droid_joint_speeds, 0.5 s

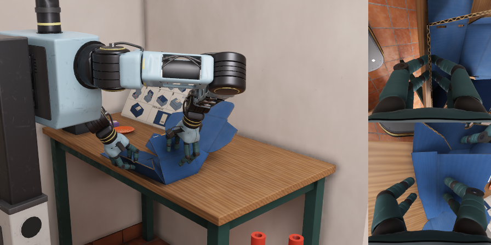R joints 90 52 -117 110 -85 43 148, 432 -120 92, 5 42 -90, 11 90 43, 55, tips 19 -36 131, 19 35 131, -19 36 131, -19 -36 131. L joints 68 23 -119 124 17 -85 -68, 347 32 43, 57 -7 -82, 81 -11 57, 0, tips 19 7 130, 19 -5 130, -19 -4 130, -19 9 130. Torso joints 750. Base. Camera -605 -1077 611, 71 64 -28, 67 -74 0

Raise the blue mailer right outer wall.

[-0.21, 0.79, 0.20, 0.06, 0.73, -0.05, -1.23, 0.47, 0.000, 0.000, 0.000, 0.000, 0.002, -0.001, 0.000, 0.000, 0.000, 0.000, 0.000, 0.000, 0.00, 0.00, 0.00, 0.00, 0.00, 0.00, 0.00, 1.00, 0.000, 0.000, 0.000, 0.000, 0.000, 0.000, 0.000, 0.000, 0.000, 0.000, 0.000, 0.000, 0.000, 0.000, 0.000, 0.000]
